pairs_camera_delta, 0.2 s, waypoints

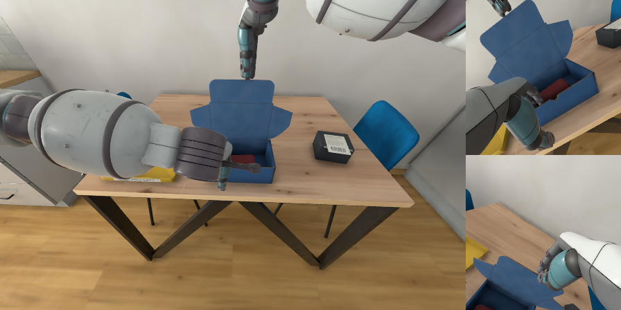R 42 -247 505, -1 74 67, 5 -67 74, 0, tips 21 50 153, 30 65 155, 6 63 154. L -30 63 544, 1 67 74, -4 74 -67, 62, tips 22 -17 153, 30 -99 155, 5 -99 154. Base. Head 4 42. Camera 1243, 0 -74 -67

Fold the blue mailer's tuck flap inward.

R: position x=-1 y=+20 z=+0 grip=+1 thumb thumb_x=+1 thumb_y=+2 thumb_z=-1 index index_x=+0 index_y=-2 index_z=-1 middle middle_x=+0 middle_y=+0 middle_z=+0 | L: position x=+0 y=+0 z=+0 grip=-1 thumb thumb_x=+0 thumb_y=+0 thumb_z=+0 index index_x=+0 index_y=-1 index_z=+0 middle middle_x=+0 middle_y=+1 middle_z=+0 | base forward=+0 left=+0 turn_left=+0.0
